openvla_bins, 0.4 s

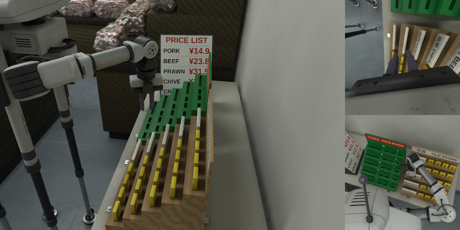R -95 -32 981, -3 84 54, 97 -11 22, 22. Base. Camera 783, 3 -84 -54

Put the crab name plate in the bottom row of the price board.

137 184 150 125 182 162 51 128 128 128
